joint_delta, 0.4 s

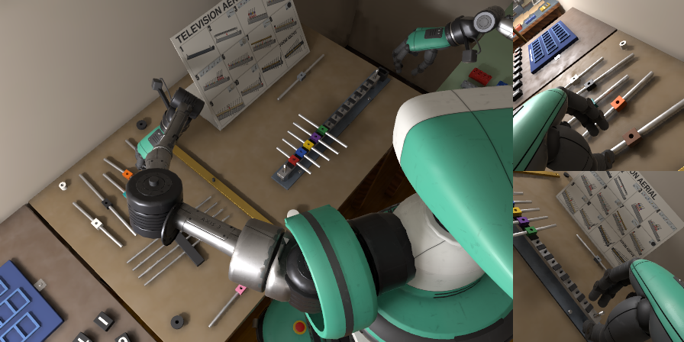R joints 94 76 -90 103 110 -51 -32, 506 -270 987, 5 7 -100, 62 78 8, 24, tips 15 28 124, 24 67 125, 6 66 125, -10 40 66, -21 39 60. L joints 92 50 -108 77 62 -95 145, 534 431 862, 12 8 -99, 35 -93 -4, 24, tips 15 -27 125, 24 -66 126, 6 -67 125, -10 -40 66, -21 -39 60. Torso joints 269. Base. Camera -100 360 1835, 46 -16 -87, -33 -95 0

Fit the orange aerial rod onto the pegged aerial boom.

R499500500499501501498499t500501500i500500500m500499500r500500500l500500500 L452474521317510549452500t500500500i500501500m500501500l500500500 B500500500
